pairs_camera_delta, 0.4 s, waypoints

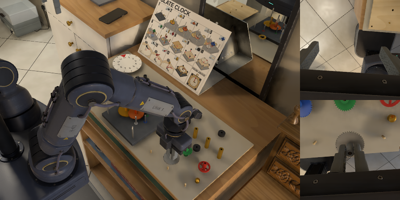R 72 178 973, -1 70 71, 65 54 -53, 13. L -397 -381 1175, -1 70 71, 65 55 -53, 110. Base. Camera 914, 1 -70 -71

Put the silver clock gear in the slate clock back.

R: position x=-89 y=-114 z=+74 rotation rx=+0.2 ry=-0.1 rz=+0.1 grip=-13 | L: position x=+0 y=+0 z=+0 rotation rx=+0.0 ry=+0.1 rz=-0.1 | base forward=+0 left=+0 turn_left=+0.0
